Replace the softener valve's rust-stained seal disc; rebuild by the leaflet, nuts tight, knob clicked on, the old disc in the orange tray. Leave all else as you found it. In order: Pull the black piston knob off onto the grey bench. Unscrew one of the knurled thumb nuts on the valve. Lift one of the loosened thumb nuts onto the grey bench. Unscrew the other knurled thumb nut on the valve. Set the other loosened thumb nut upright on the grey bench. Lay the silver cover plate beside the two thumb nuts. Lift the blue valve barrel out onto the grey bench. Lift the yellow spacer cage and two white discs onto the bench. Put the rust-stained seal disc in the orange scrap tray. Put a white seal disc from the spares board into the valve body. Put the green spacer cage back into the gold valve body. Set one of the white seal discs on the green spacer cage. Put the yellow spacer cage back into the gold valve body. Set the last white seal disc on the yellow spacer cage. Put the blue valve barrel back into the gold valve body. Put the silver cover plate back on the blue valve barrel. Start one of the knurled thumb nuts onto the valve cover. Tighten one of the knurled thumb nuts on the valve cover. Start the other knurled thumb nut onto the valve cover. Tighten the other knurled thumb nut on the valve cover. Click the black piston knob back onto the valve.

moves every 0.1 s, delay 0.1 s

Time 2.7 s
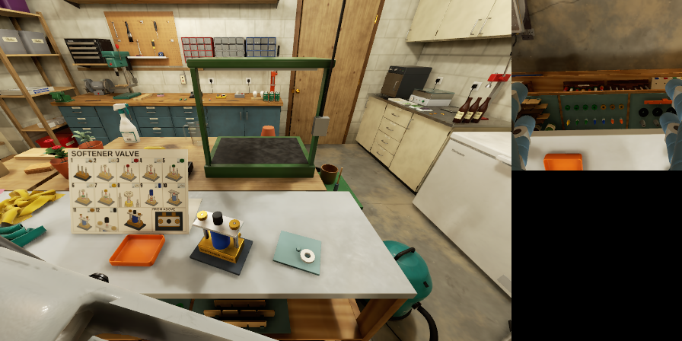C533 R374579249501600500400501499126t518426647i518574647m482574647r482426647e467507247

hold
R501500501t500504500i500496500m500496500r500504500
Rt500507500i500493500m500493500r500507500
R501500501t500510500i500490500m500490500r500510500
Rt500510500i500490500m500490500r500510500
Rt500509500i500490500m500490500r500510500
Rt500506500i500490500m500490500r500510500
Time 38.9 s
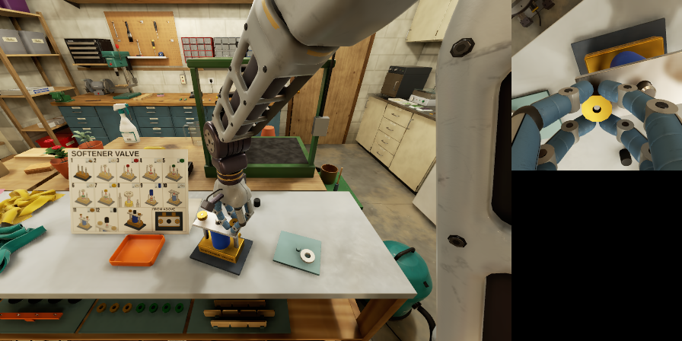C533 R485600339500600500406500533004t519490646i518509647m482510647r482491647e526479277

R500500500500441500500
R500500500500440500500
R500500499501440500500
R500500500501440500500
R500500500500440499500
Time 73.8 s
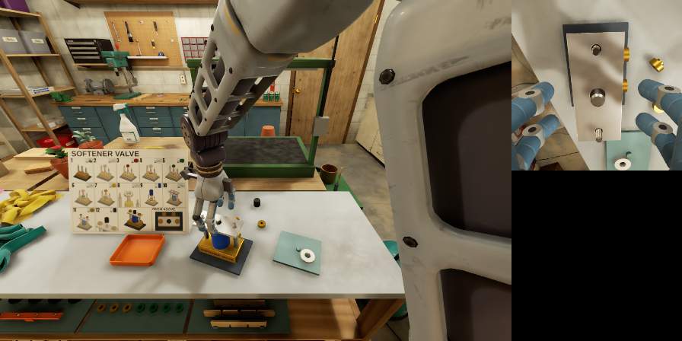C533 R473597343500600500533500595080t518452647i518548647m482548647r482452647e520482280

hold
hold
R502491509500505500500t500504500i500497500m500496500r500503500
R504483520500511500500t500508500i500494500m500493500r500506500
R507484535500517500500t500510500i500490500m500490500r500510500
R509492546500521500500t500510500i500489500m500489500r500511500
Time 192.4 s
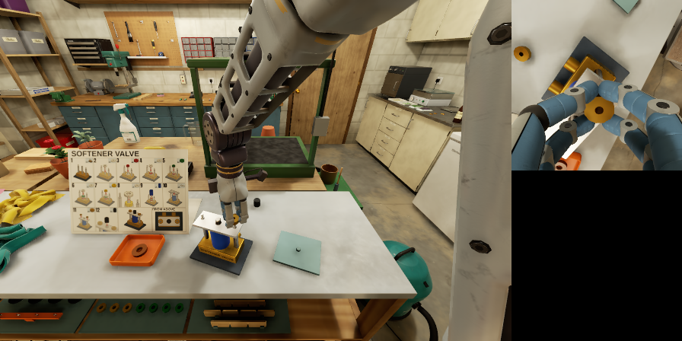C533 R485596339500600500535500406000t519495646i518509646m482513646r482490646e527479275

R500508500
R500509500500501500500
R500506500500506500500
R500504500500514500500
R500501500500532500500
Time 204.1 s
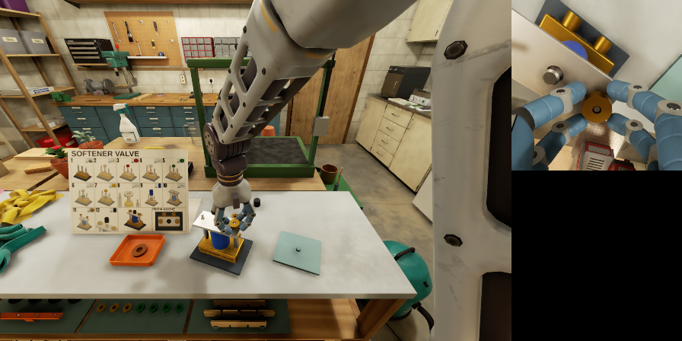C533 R485601339500600500586500551019t518483646i518518646m482518646r482482647e525479277

R500500500500441500500
R500500500501442500500
R500500500501442500500
R500500500500442500500
R500500500500442499500
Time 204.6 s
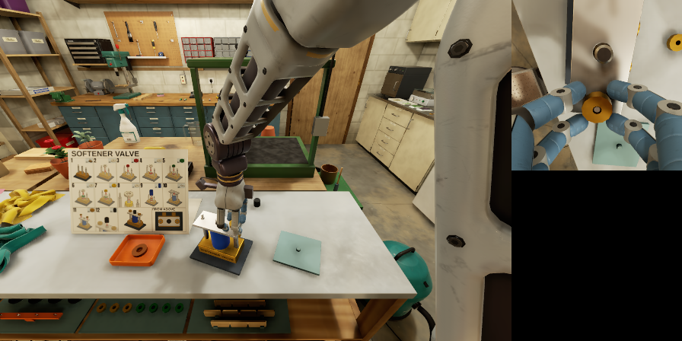C533 R485601339500600500498500600019t518483646i518518646m482517646r482483647e525479277

R500500500500442499500
R500500500500442500500
R500500500500442500500
R500500500500442500500
R500500500500441500500
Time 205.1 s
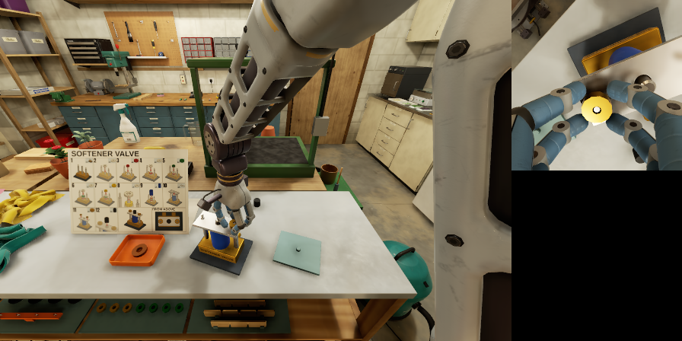C533 R485601339500600500412500547019t518483646i518518646m482517646r482483647e525479277

R500500500500442500500
R500500500501442500500
R500500500501442499500
R500500500501442499500
R500500500500442500500
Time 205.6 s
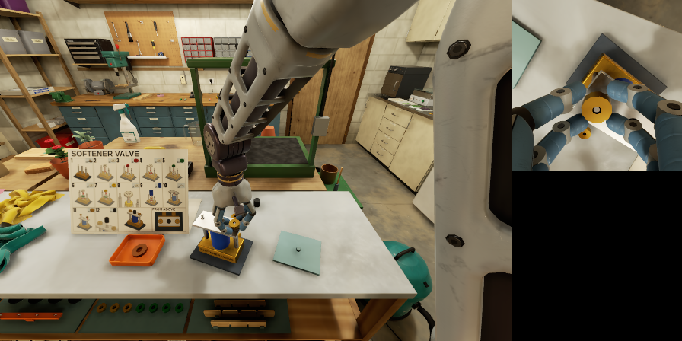C533 R485601339500600500415500447019t518483646i518518646m482517646r482483647e525479277

R500500500500442500500
R500500500500442499500
R500500500501441499500
R500500500500441500500
R500500500500446500500
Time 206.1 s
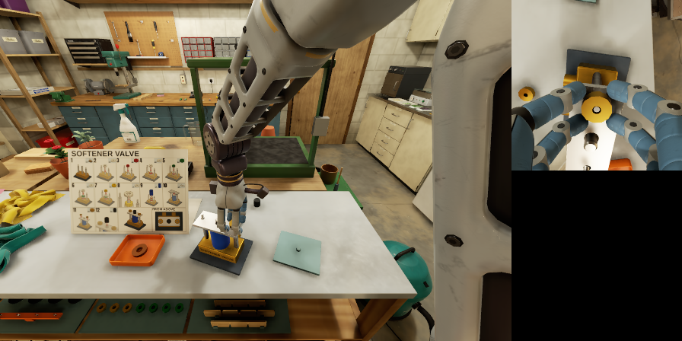C533 R485601339500600500505500400019t518483646i518518646m482517646r482483647e525479277

R500500500500466500500
R500500500500487500500
hold
R500500500500500500500
Rt500501500i500499500m500499500r500502500
R500500500500501500500t500504500i500496500m500496500r500505500
R500500500500503500500t500504500
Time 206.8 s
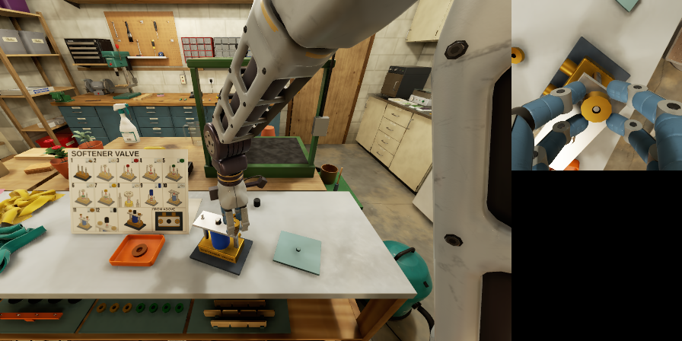C533 R485601339500600500535500406018t518483646i518517646m482517646r482484647e525479277

R500500500500506500500t500504500i500496500m500495500r500505500
R500500500500511500500t500504500i500496500m500496500
R500500500500522500500t500501500i500498500m500499500r500501500
R500500500500534500500t500504499i500495499m500494498r500506498
R500500500500545500500t500507497i500490496m500489496r500511496
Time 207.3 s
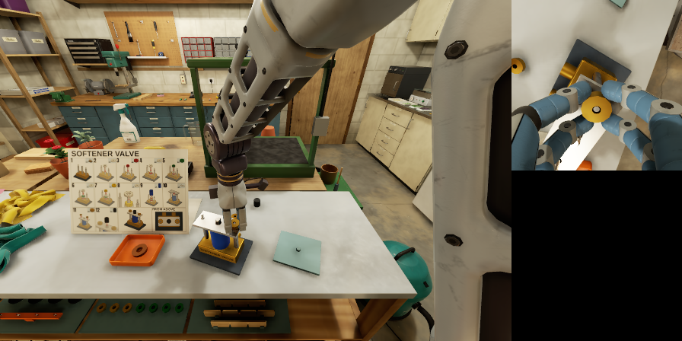C533 R485601339500600500511500401008t518488647i518512646m482512647r482489647e525479277

R500500500500553500500t500508497i500489496m500489495r500512495
R500500500500557500500t500507497i500490496m500490496r500511495
R500499500500558501500i500490495m500490495r500511495
R500499500500558501500t500506497m500490495
R500499500499558500500t500507497i500490496m500489495r500512495
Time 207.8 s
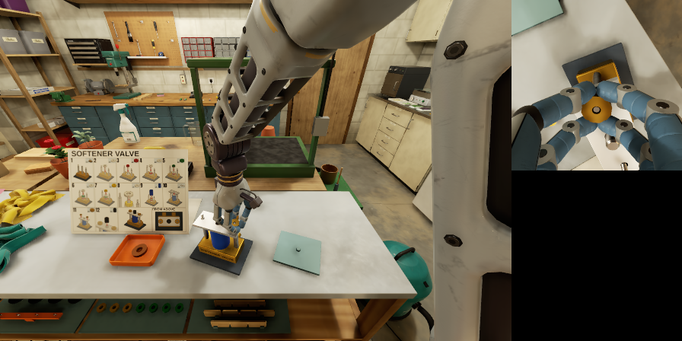C533 R485601339500600500424500435000t519492645i518507645m482507645r482493645e525479277

R500499500499558500500t500506498i500492497m500490496r500511496
R500499500500558500500r500511495
R500499500500558501500r500510496
R500499500500558501500t499504499i500494498m500493498r500507497
R500499500500558500500t499502499i500497499m500495498r500505498
